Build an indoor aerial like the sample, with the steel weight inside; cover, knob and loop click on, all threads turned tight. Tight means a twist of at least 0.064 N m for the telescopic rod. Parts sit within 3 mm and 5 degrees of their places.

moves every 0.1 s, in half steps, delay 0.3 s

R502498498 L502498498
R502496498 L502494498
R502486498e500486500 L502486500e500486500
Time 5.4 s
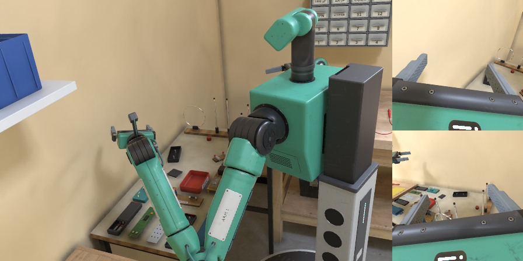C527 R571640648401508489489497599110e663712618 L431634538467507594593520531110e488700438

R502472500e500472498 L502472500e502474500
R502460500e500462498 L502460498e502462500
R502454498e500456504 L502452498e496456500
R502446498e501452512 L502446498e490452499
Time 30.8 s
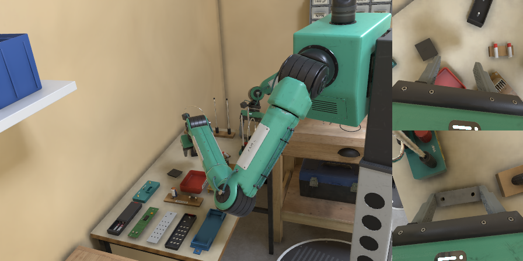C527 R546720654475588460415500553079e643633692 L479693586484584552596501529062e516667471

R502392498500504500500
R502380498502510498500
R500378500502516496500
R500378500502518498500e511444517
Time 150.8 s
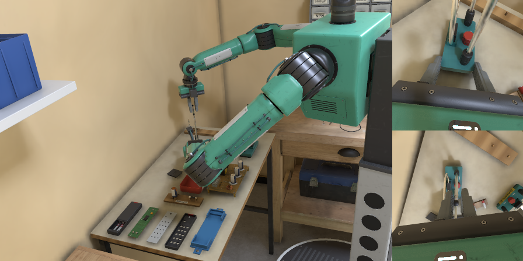C527 R483675651501600500593499537017e572599666 L478716625493557582600500509058e494653494

R504498500500380500500
R504498500500382498500
R504498500502382498500
R502498500500382500500
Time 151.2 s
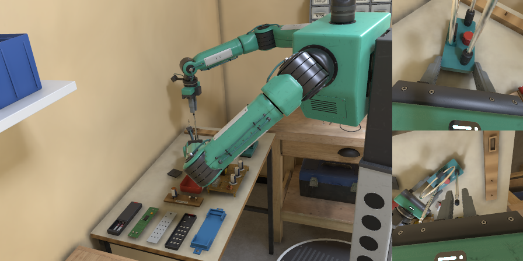C527 R483675651500600500529500596017e572599666 L478716625493557582600500509058e494653494

R502498500500382500500
R502498500500382498500
R502498500500382498500
R502500500500380498500
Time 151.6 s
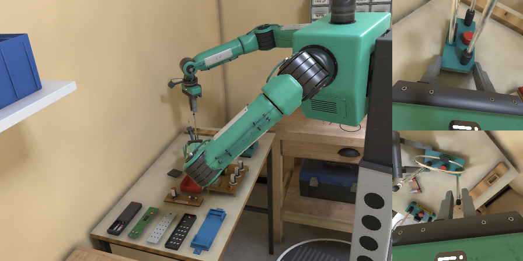C527 R483675651500600500444500583017e572600666 L478716625493557582600500509058e494653494

R504500500500380500500
R504498498500382500500
R504498500500382498500
R502498500500382498500
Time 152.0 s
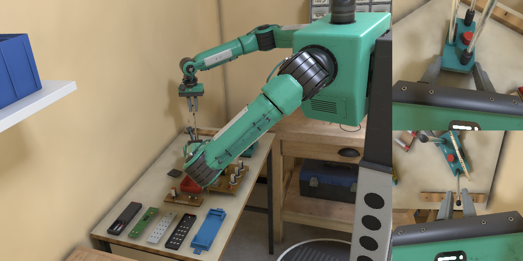C527 R483675651501600500400501508017e572600666 L478716625493557582600500509058e494653494

R502498500500382498500
R504498500500382498500
R504498500500390500500
R504498500500432500500
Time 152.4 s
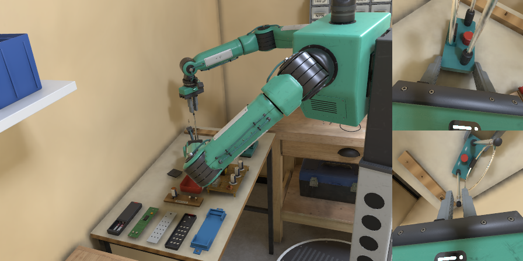C527 R483675651500600500432500427017e572600666 L478716625493557582600500509058e494653494

R504498500500476500500
hold
hold
R502498500500550500483
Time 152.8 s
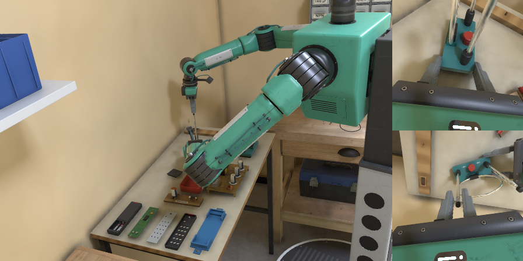C527 R483675651500600500498500400017e573601666 L478716625493557582600500509058e494653494

R502498500500600500500e492496492
R502500500500616502500
R504500500500618502500
R504498502500620502500
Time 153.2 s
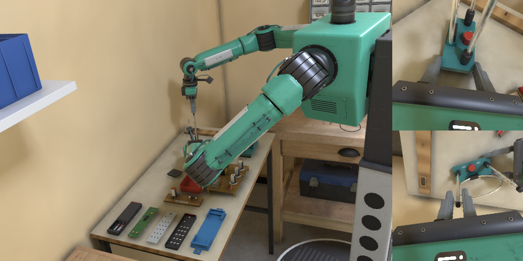C527 R483675651500600500495500400017e572601666 L478716625493557582600500509058e494653494

R504498502500618500500
R504498502502618500500
R504498502502620500500
R504500504502618502500
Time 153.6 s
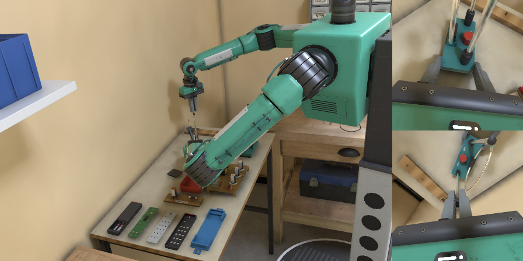C527 R483675650500600500414500449007e572600666 L478716625492557582600501509058e494653494

R506500504500618502500
R506500502500618500500
R504500502500620500500
R504500502500620500500
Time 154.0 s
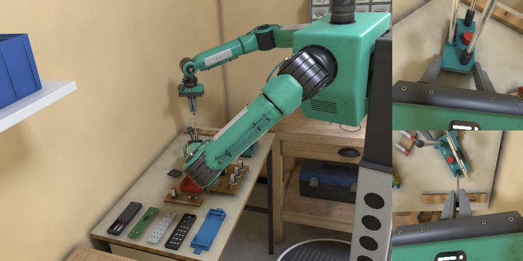C527 R482675650500600500406500535007e572600666 L478716625492557582600501508058e494653494

R506500502500618500500
R506500500502618500500
R506500500502618500500e494496494
R504500500502618500500
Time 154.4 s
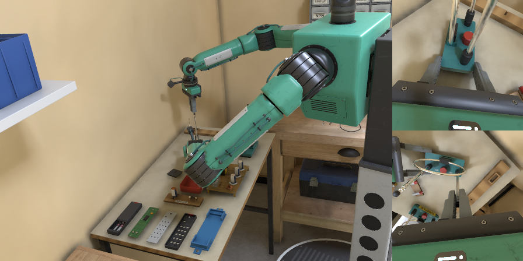C527 R482675651500600500458500591007e572600666 L478716625492557582600502508058e494653494

R504500498502618500500
R504500498502618502500
R504500498502618502500
R504500500502618500500
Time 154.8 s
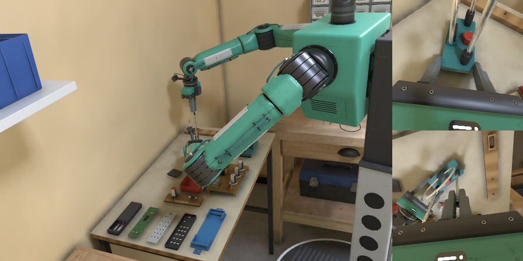C527 R483675651501600500554500584007e572599666 L478716625493557582600502508058e494653494

R504500498500618500500
R504500498500618500500
R504500498500620502500
R504500498502618502500
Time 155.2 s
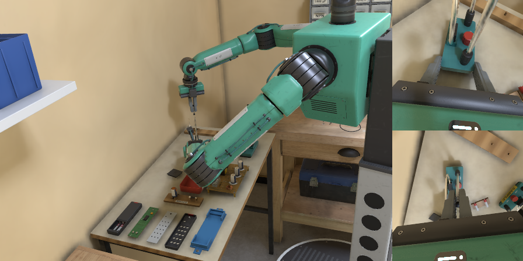C527 R483675651500600500599500511007e572599666 L478716625493557582600501508058e494653494

R504500498500610500500
R502500498500570500500
hold
hold
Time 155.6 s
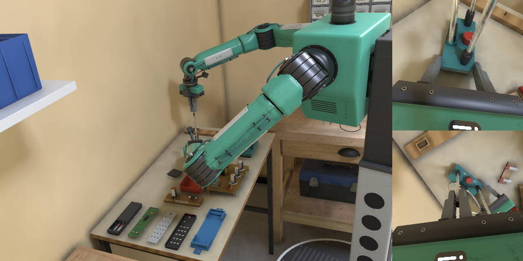C527 R483675651500600500578500437007e572599666 L478716625493557582600501509058e494653494

hold
R504500500500450500510e496498496
R504500500500400498500
R502500500502382498500
